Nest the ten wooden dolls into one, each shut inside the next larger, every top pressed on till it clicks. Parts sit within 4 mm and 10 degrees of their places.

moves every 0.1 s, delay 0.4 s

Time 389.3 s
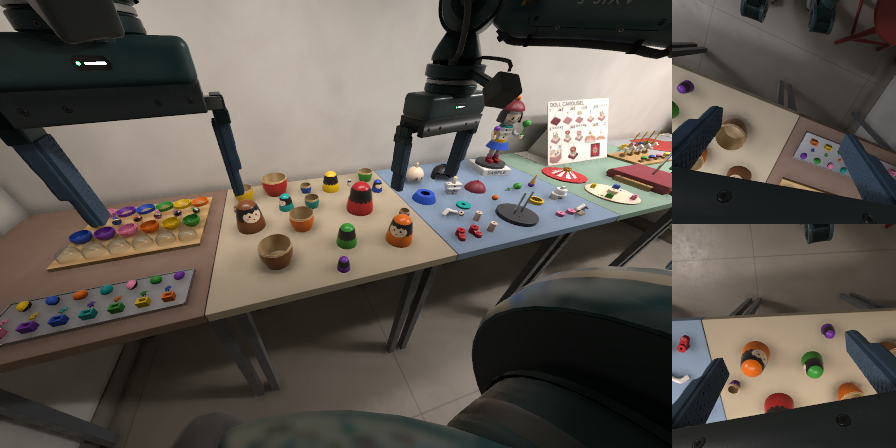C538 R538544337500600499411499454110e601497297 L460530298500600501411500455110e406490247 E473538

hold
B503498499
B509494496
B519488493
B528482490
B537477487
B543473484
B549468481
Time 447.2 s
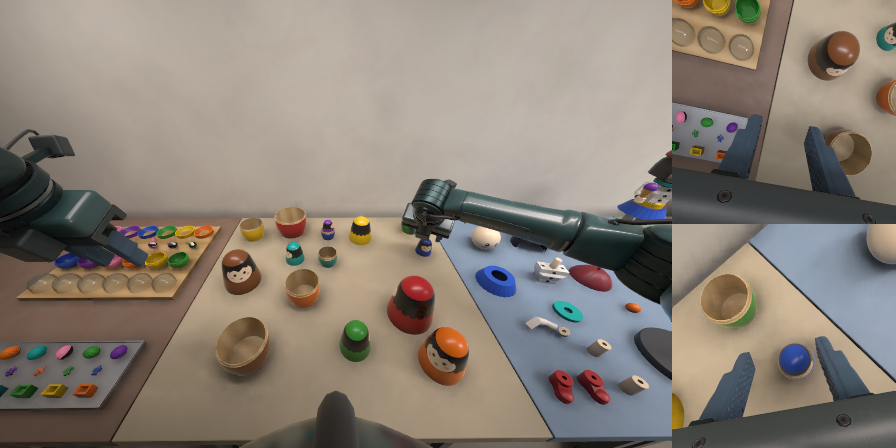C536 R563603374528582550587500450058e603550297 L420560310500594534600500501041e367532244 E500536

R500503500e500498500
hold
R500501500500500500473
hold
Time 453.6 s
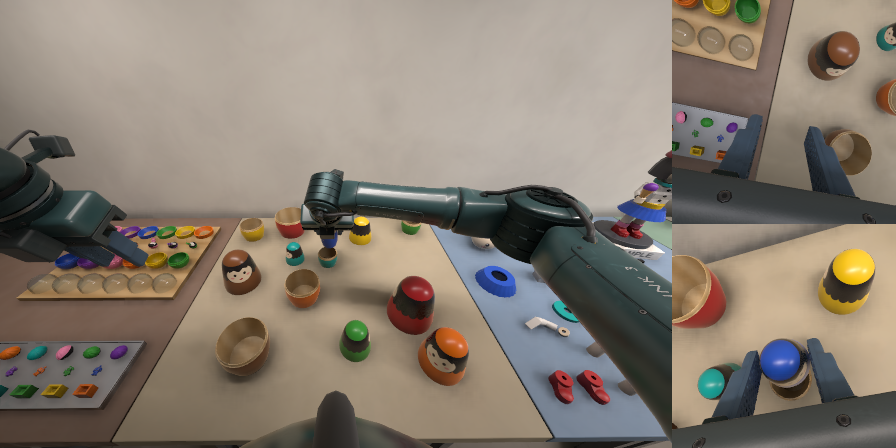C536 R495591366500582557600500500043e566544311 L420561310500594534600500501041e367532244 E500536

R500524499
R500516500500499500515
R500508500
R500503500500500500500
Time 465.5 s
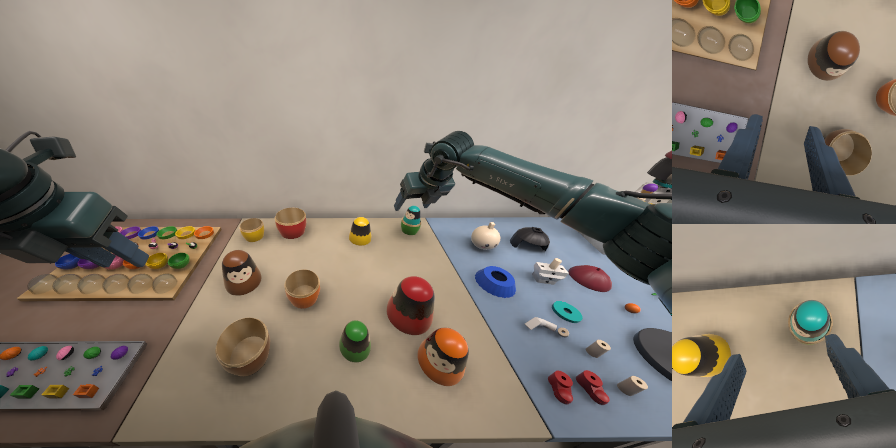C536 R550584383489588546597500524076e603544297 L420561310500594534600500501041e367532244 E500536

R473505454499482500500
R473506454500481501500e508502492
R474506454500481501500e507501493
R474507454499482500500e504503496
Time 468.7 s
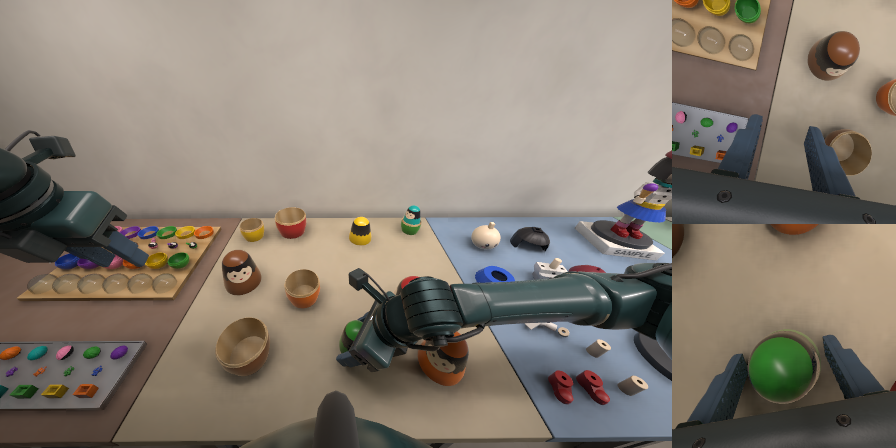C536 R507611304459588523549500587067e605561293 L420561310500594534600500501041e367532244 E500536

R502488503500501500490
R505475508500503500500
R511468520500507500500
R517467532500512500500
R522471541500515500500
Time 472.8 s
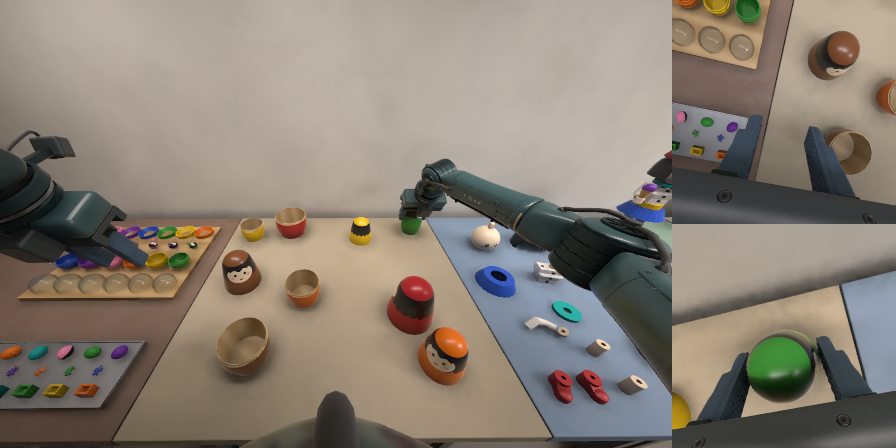C536 R559602401500588548600500501060e588552305 L420561310500594534600500501041e367532244 E500536

R493466498
R485456494500499500500
R474460490500498500500
R464467488500497500500
R456476485500496500500
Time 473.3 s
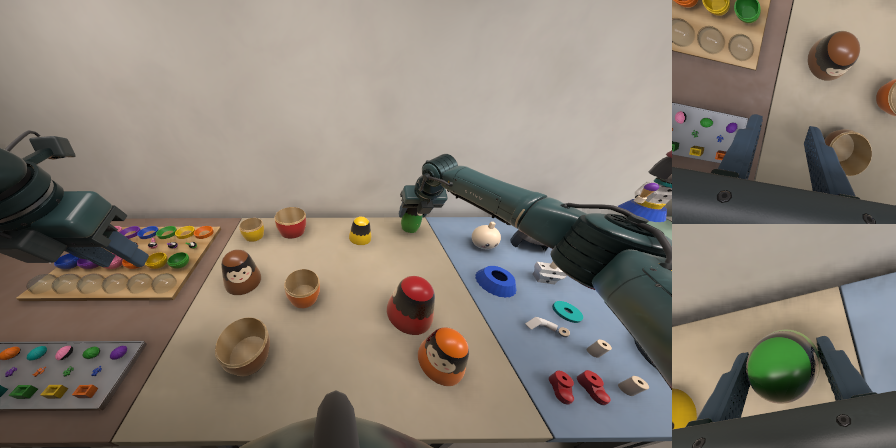C536 R558595400500588547600500501060e589548305 L420561310500594534600500501041e367532244 E500536

R452484483500496500500
R450491482500496500500
R449496481500496501500
R449500481500496501500
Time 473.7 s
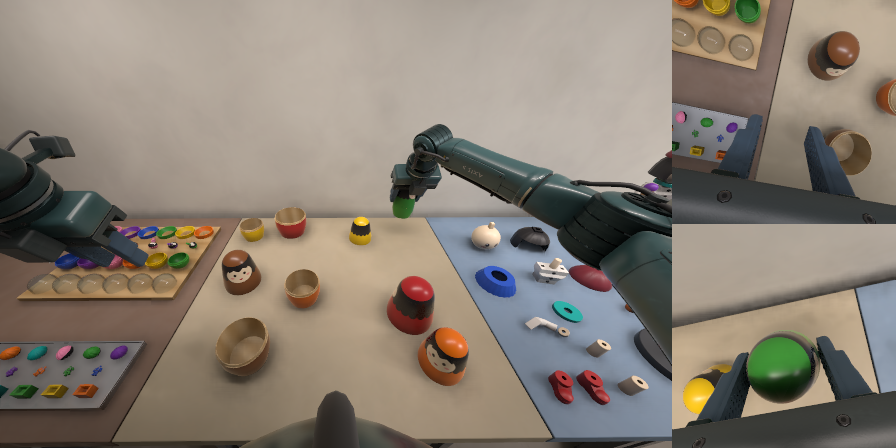C536 R546582395498588547600500505060e588543306 L420561310500594534600500501041e367532244 E500536

R450502482499496500500
R449504482499495500500
R449506482500495500500
R449508481500496500500
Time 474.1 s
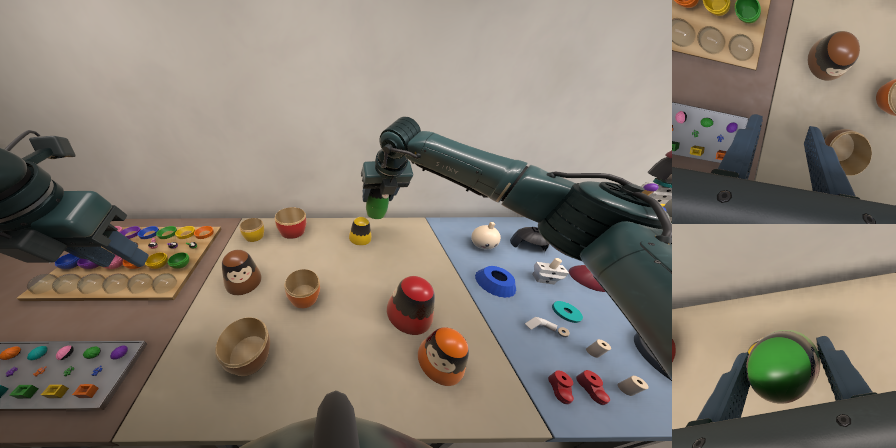C536 R525579387495588547599500510060e581541308 L420561310500594534600500501041e367532244 E500536

R450509481500496500500
R451511482500496500500
R451514482500496500500
R452519483500496501500
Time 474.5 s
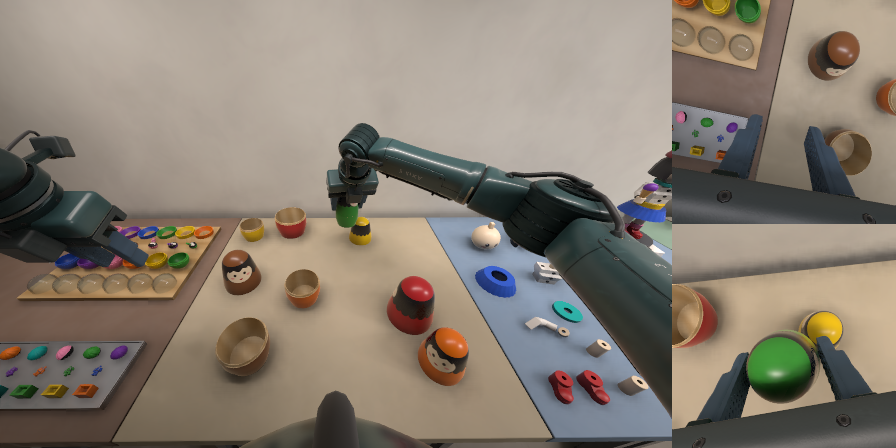C536 R500581378492588546598500518060e567541311 L420561310500594534600500501041e367532244 E500536

R455524484501496501500
R465529487500497500500
R476531491500498500500
R486528495
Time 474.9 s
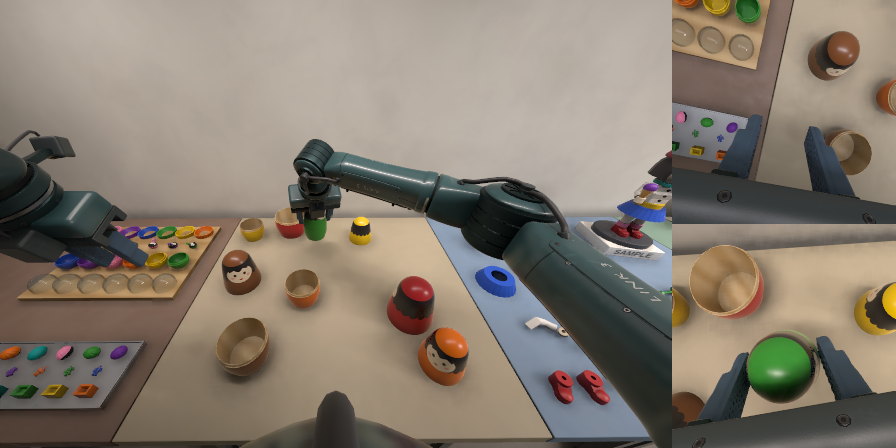C536 R482586371490589545597500523060e556543311 L420561310500594534600500501041e367532244 E500536

R495521498500499500515
R500510500
R500503500500500500500
hold
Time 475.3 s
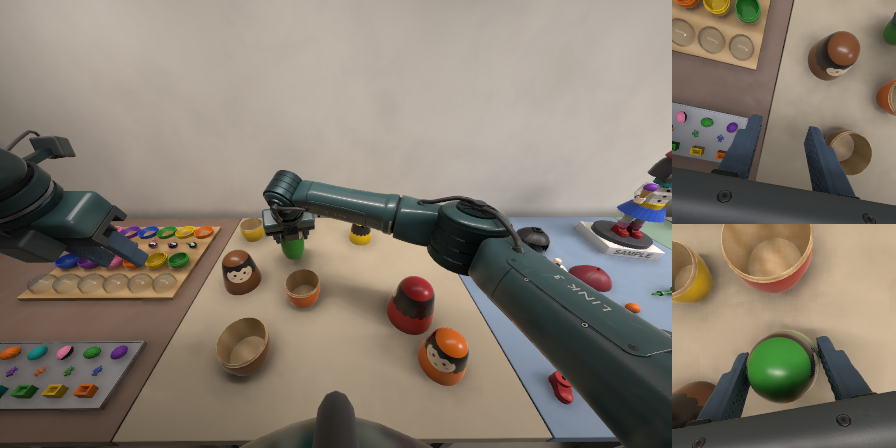C536 R468599365488588545596500526060e545548310 L420561310500594534600500501041e367532244 E500536

hold
hold
R500488499
R502475499 L501501501500500500535
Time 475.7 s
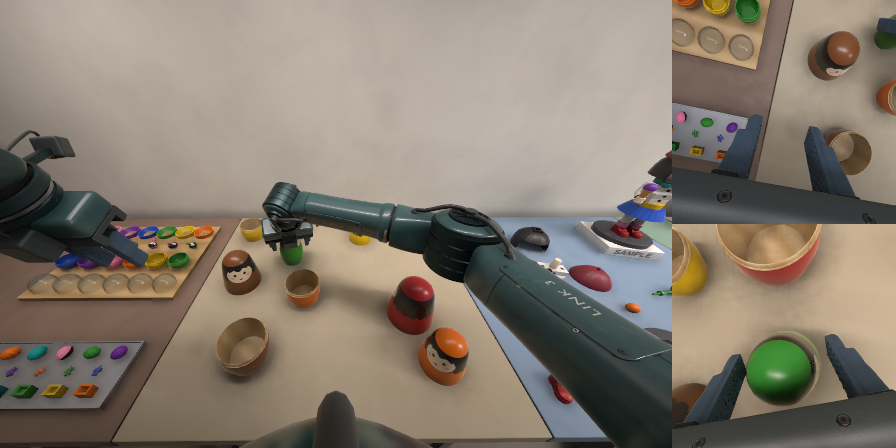C536 R468603365488588545596500527075e543551309 L420561310500594534600500501041e367532244 E500536

R509463499 L508504508
R517458498500501500500 L516508518
R528459497499502500500 L525512528
R538464495498503500500 L530515535
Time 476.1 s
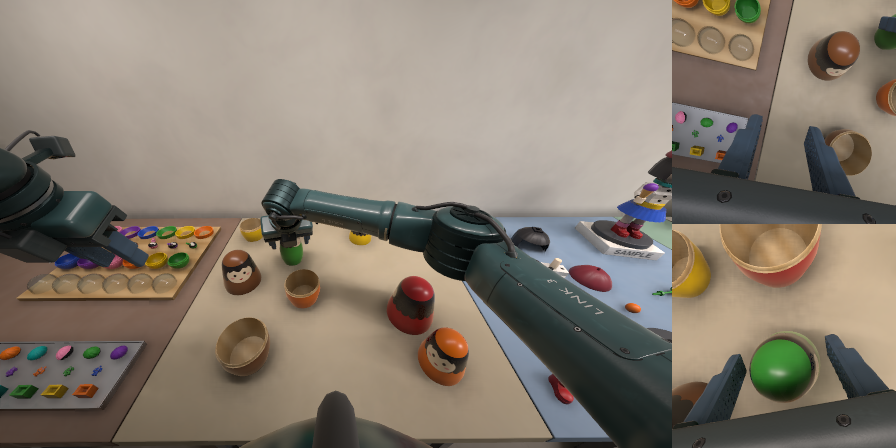C536 R468599365487588545596500527075e543550310 L420561310500594534600500501041e367532244 E500536

R544471494498503500500 L534517538
R548475493498503499500 L535517540e526479546
R550480493498503499500 L535517539e529483544
R552483493498503499500 L535518539e532489543
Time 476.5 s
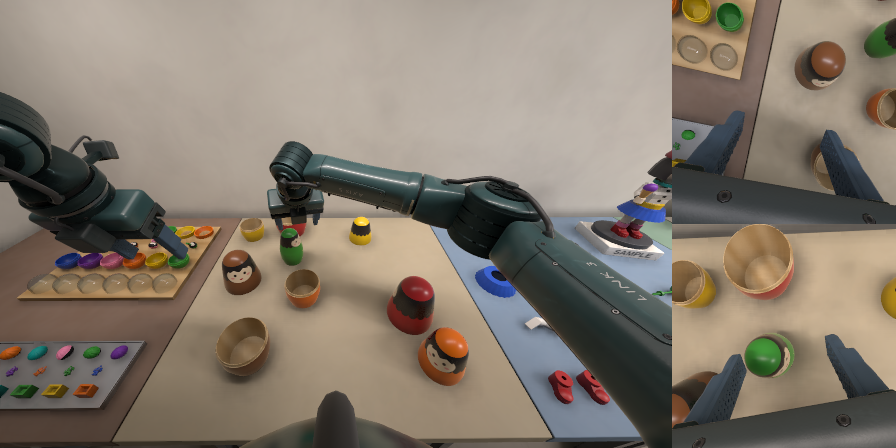C536 R477582364488589545597500525075e551542311 L428565319500594534600500501076e370527252 E500536

R553486493498503500500 L535518539
R553488493498504500500 L533516538
R553489492498504499500 L527513531
R553491492498503499500 L520509523
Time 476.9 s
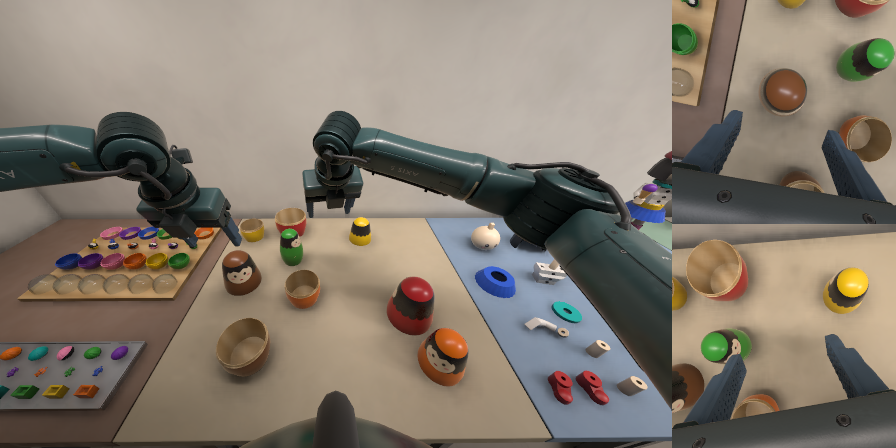C536 R501571361491590543598500520075e574537310 L445573338500594533600500501076e384518277 E500536

R552492492498503500500 L511504512
R553493492497503500500 L503501504
R554494492497504499500e536496475
R554494492498504499500e533497474
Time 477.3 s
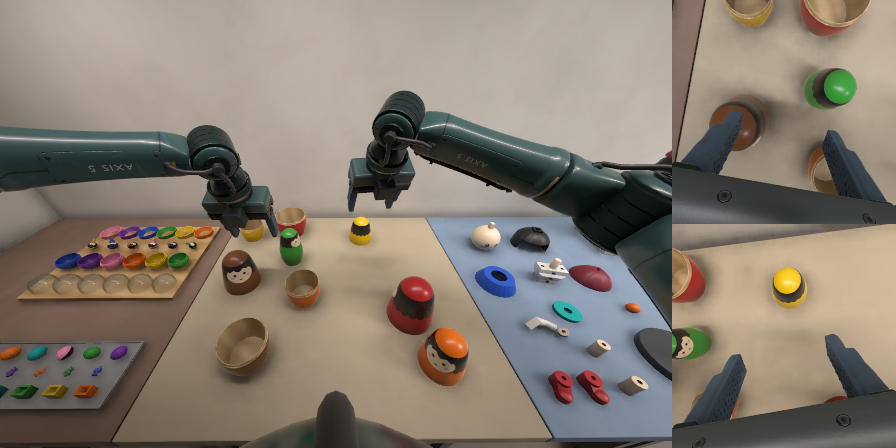C536 R521567358494591542599500516075e588536305 L456579351500594533600500501076e394518288 E500536

R554495492498503500500 L500500500
R554496492498503500500
R554496493498504499500
R554496493498504499500
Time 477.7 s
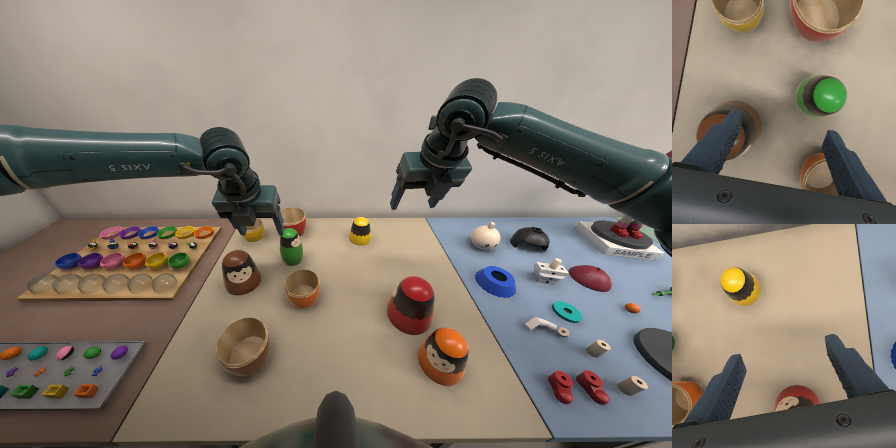C536 R544564355496592539599500511075e605536296 L457579353500594534600500501076e397518290 E500536

R553497492498503500500
R551498492498503500500
R541499494499503500500
R531499496499502499500
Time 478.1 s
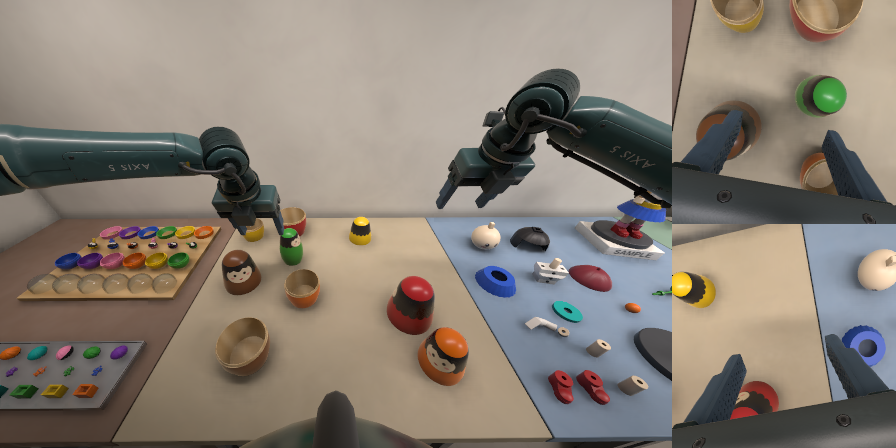C536 R567562352498593537600500506075e617536284 L457579353500594534600500501076e397518290 E500536

R516499498499501499500
R505499499
hold
R500500500
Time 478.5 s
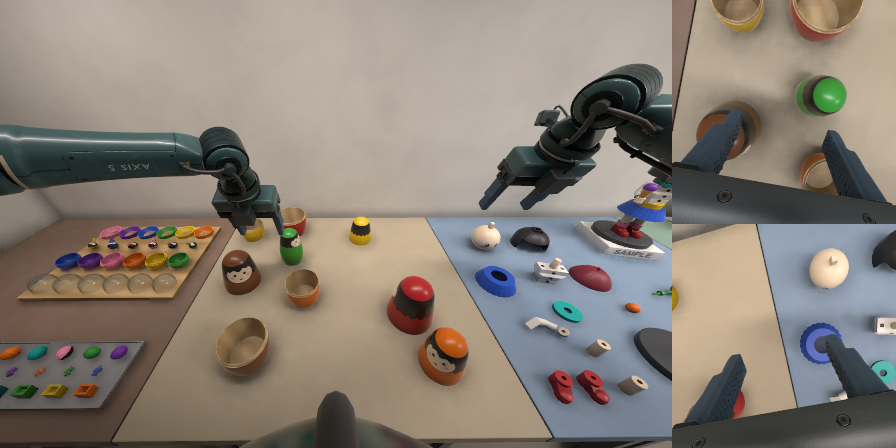C536 R588561349499594535600500501075e626538271 L457579353500594534600500501076e397518290 E500536

L501500501
L506503506
L512506513
L517510519
L520515522
